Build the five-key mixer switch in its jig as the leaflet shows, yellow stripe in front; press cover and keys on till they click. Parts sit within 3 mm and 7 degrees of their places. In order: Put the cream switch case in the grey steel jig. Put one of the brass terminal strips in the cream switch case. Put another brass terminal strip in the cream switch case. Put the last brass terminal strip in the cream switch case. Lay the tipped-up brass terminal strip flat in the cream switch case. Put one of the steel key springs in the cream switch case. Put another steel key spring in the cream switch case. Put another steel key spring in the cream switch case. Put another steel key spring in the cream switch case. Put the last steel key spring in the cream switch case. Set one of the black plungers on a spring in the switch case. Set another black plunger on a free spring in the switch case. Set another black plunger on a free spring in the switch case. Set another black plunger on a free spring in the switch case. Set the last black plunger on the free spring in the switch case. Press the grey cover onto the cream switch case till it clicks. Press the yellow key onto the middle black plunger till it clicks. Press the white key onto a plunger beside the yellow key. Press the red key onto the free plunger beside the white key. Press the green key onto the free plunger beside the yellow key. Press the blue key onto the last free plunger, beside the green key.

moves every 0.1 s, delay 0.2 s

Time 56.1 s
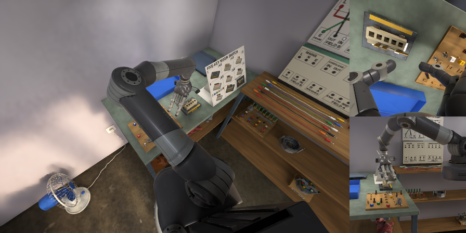C556 R518679404499600500459499409043t500465659i530624657m500532661r470621660e468573326

R504503502501465500500t500502500m500488500
R504504502501465499500t500505502m500493500
R503504500501468492500t500510501m500494499
R499505499503472485500t500512501m500496500
R496507497507475479500t500511500m500497500
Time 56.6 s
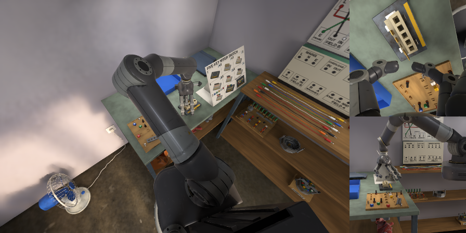C556 R520681406505600501525500403022t500472658i530624657m500517660r470621661e473566327

R497506497511478475500t500500499i500499501m500497499r500503497
R498506496513486474500t500501499i500501500m500499500r500504496e451535459
R497506496515493474500t500499500m500499500e450552458
R497506497514496476500t500502499i500498502m500497499r500503497e455561460
R498505498513499480500t500504500i500499500m500501500r500505496e466561467
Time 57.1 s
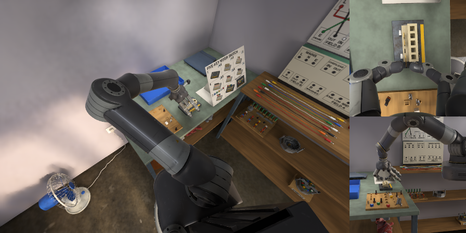C556 R520684406543586526556497418012t500479658i530625657m500514660r470620661e451579307

R499506498512500482500t500503499i500499501m500499499e473565470
R499506498511500483500t500503500i500502499m500502501
R499508498511500484500r500504496
R499511499511500485500
R500509499508500489500
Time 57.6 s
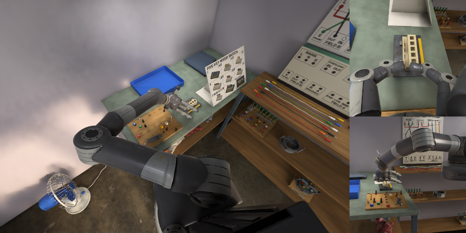C556 R519686405568560542556495417008t500482658i530625657m500514660r470623659e437613288

Rr500504496
R501501499r500503497
hold
hold
R500504498
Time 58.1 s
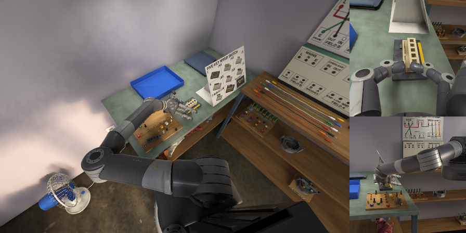C556 R519688405573550546556495417008t500483658i530624658m500514660r470621660e437628282

R501510498r500503497
R500513498
R501512499m500499500r500504496
R501508499t500505500m500495500
hold
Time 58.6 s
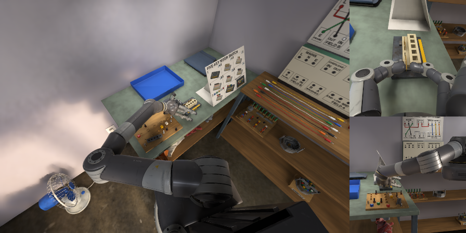C556 R519693405573550546556495417008t500483658i530624658m500514660r470620661e437631282

Rm500495500
R500500499t500504500m500496500
R500499499t500499500m500499499
R500498499t500501499i500499500m500497498r500504497
R501494499498500503500t500502498i500496503m500494496r500499500
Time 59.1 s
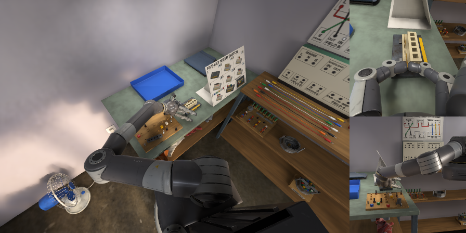C556 R519694405573550546556495417000t500487658i530624658m500509661r470620661e437631282

R501488499494500508500t500504497i500492506m500493496r500495504
R501487499489500513500i500493506r500492506
R502489499486500518500t500504498i500495504m500493497r500492506e511434539
R503490501485500521500i500497502r500492506e518444542
R503492502484500521500m500494497r500492505e527444548
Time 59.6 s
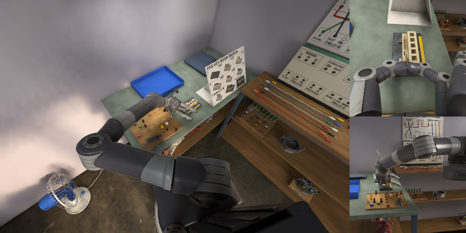C556 R519689405562569537557493418000t500487657i530611668m500508659r470614666e439606293

R504494503483499521500i500498501r500492505
R506495503483500522500i500498501
R507495504482500522500i500497502r500494503
R507497505482500522500i500495503
R507499506483500521500r500495502
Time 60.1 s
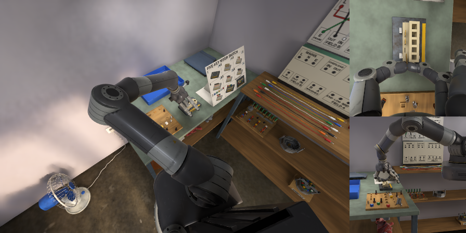C556 R520686406528595511561491421000t500487657i530607670m500508660r470603672e460576319

R508500506483500520500i500498501r500495502
R509501505483500519500i500498501r500495502
R508505505487500515500
R507508504493500509500
R503506501497500505500i500498501
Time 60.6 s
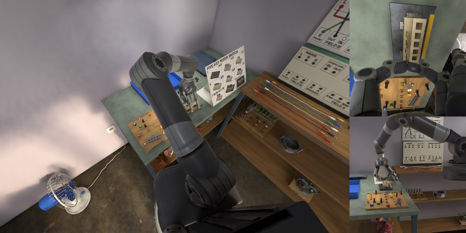C556 R523686409494598482564489424000t500487657i530603673m500508660r470596676e487572342

hold
R501501498
Ri500498501
hold
R501502499500501500500
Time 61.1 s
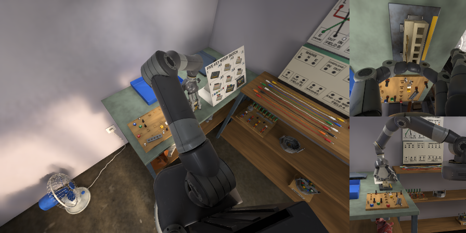C556 R524687410490597479565490424000t500487657i530601674m500508660r470595676e491573345

R502504499
R502505499
R501504499499500501500
R500502499495500505500
R500502499492500510500
R502503500493500510500
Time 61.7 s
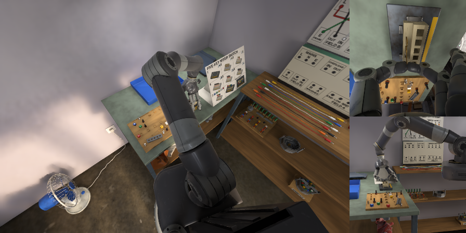C556 R525689410488597477564490424000t500487657i530600675m500508660r470595676e494575347

R503504500496500506500
R502505500
R501506500500500500500
R502507500502500498500
R503505500503500497500
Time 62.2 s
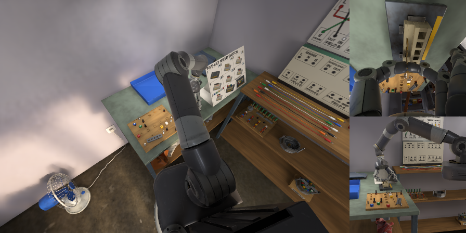C556 R525689410478593469566490425000t500488657i530600675m500508659r470595676e502579352

hold
hold
R500501500
hold
Rt500503499i500499500m500495498
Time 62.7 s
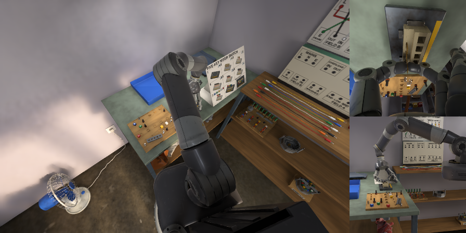C556 R526691411481594471565490425000t500488657i530600675m500508659r470595676e500578351

Rt500501499m500498499
Rt500499500i500501500m500501500
Rt500498500i500501500m500502500
Rt500497500m500502500
hold
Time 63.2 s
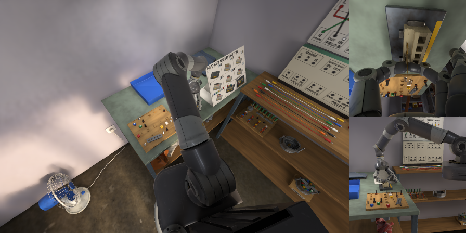C556 R526691411481594471565490425000t500487657i530600674m500509660r470595676e500578351

R500500499501500499500
R500499498504500494500t500501500i500509494m500502500r500511494
R500498498508499489500t500500501i500514491m500503500r500517491
R500497498511499487500i500515490r500517490
R500496499511500487500i500515489r500515490
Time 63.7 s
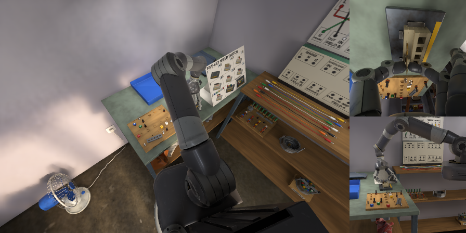C556 R526691411487596475565490425003t500485657i530604672m500511660r470600673e493576347

R501497499511500487500i500512491r500513490
R500497499510500487500r500510492
R500498499506500492500i500504496r500507495
R500499499502500497500
Ri500501499
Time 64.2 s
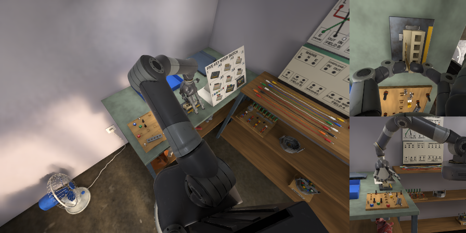C556 R527689411509599494563490423005t500485658i530623658m500513660r470622659e478573337

Rt500504500m500496500
Rt500505500
Rm500496500
Rt500504500m500496500
Rt500500499i500499501m500498499r500499501
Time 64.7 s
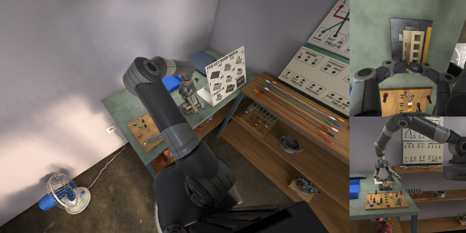C556 R527689411510599495563489423000t500488658i530625657m500511660r470625657e478574336

Rt500501498i500494505m500495497r500495504
R501501499501500499500t500503497i500493506m500493495r500493506
R499499499504500496500i500492506r500493506
R497498498506500493500t500504498i500492506m500494497r500492506
R496499497509500489500i500492506r500492506
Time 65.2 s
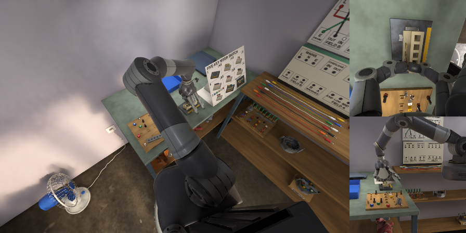C556 R527689411512599496563489423000t500488657i530619662m500509659r470620661e476574335

R497500497510500488500i500492505r500492506e465519477
R498500497507500492500i500492505r500492505
Ri500492505r500492505
Ri500492505r500495503
Ri500492505r500494503
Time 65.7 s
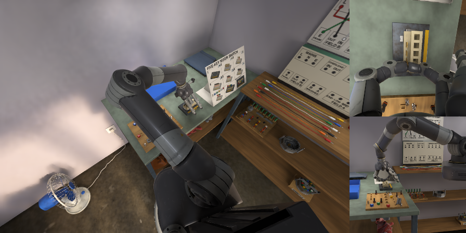C556 R526688411527596509561490421000t500488657i530607670m500509659r470607670e464578326

R499501499
hold
Ri500499500r500496502
hold
Rr500496502
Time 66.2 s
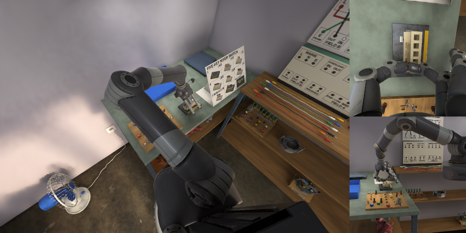C556 R526688411527596509561490421000t500488657i530598675m500509659r470599675e464578325

R499501499i500498501
hold
R499502499
R500503499
hold
hold
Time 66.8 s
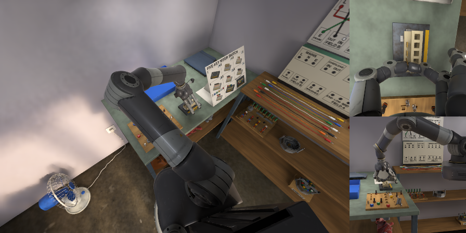C556 R525689411527596509561490421000t500488657i530596676m500509659r470596676e463578325

hold
R501500499497500504500
R500500499494500507500
R502501499495500506500
R502503499496500505500
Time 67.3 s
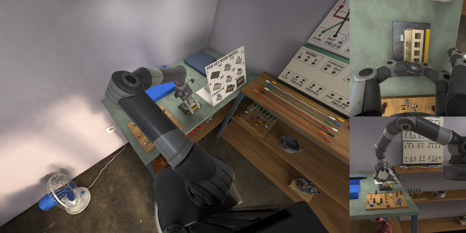C556 R525689411524597506561490422000t500488657i530596676m500509659r470596676e467577329

R501503500496500505500
R503503501496500506500
R503503501496500506500
R502503500496500505500
R501502500498500503500
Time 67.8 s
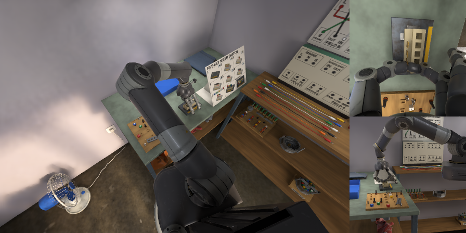C556 R525691411514599498562490422000t500489657i530596676m500509659r470596676e475576335

hold
hold
hold
Rt500503499m500495498r500499500
Rt500501499m500498499
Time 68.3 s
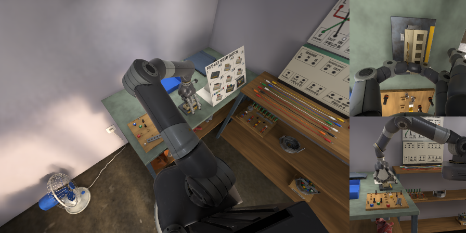C556 R526691412510599495563490423000t500489657i530596676m500509659r470596676e477576337

Rt500499500m500501500r500501500
Rt500498500m500502500r500501500
Rt500496500m500503500
Rm500503500
Ri500502499r500502499
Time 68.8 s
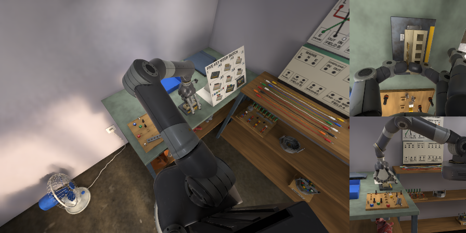C556 R526691411510599495563490423001t500486657i530596676m500511660r470596676e477576337

Rt500498500i500515491m500502500r500515492
R500500498t500496500i500520487m500504500r500521487
R496495495t500494500i500520487m500506500r500519487
R490490489500499501500i500514491
R479493479500496502500i500509493
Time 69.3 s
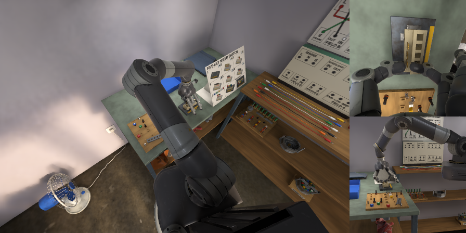C556 R526691411510599495563490423009t500482657i530611667m500515660r470612667e477575336

R469499470500494502500i500506495
R464503465500493503500m500501500r500506495
R464505464500493504500
R468505467500494503500r500505496
R471506472500495502500i500501499r500505496
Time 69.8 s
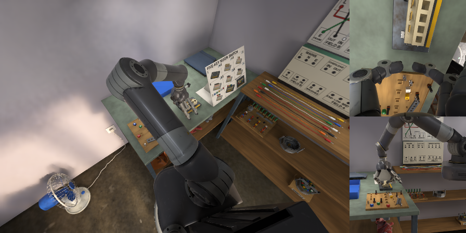C556 R509689395505600497571494430018t500478657i530624658m500519660r470616664e470565322

R478507479500497502500r500505496
R487508486r500505496
R494506493r500505496
hold
hold
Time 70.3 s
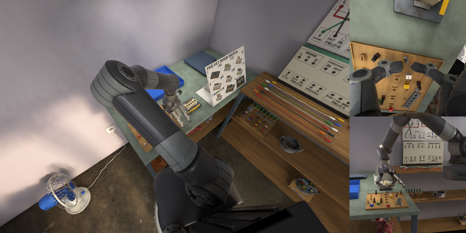C556 R498693385503600497574496433018t500478657i530625657m500520660r470622659e466562314

hold
R500506498
R499512498
R499514498
R500511499
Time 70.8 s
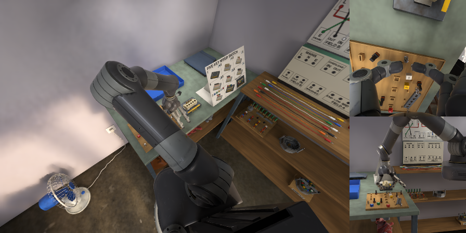C556 R498695385503600497574496433018t500478657i530625657m500520660r470625657e465564315

R500506499
hold
hold
Rt500504500m500496500
Rt500505500
Rm500495500
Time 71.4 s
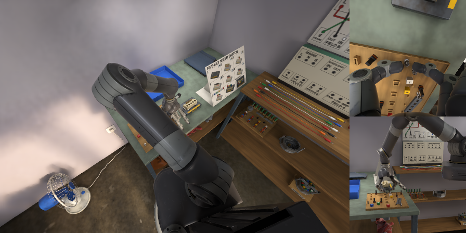C556 R498698385503600497574496433018t500478657i530625657m500520660r470625657e465565316

Rt500504500m500495500
Rm500495500
Rt500503500m500495500
Rt500504500m500495500
Rt500501500m500499500
